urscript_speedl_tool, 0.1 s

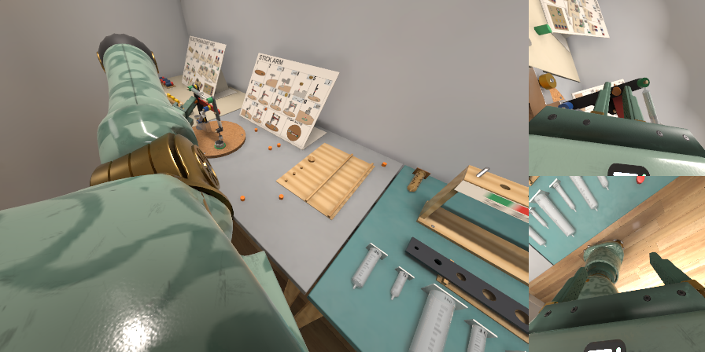R 289 202 -195, 0 100 0, 41 0 -91, 110. L -284 297 694, 32 -26 91, 34 -87 -36, 22. Base. Head 66 46. Camera 456, 0 72 70, 100 0 0

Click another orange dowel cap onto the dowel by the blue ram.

speedl(in_tool([0.000, 0.000, 0.000, 0.00, 0.00, 0.00]), a=5) # right
rq_move(0) # right
speedl(in_tool([0.031, 0.001, -0.036, 0.00, 0.00, 0.00]), a=5) # left
rq_move(204) # left
set_base([0.000, 0.000, 0.00])
set_head([0.00, 0.00])
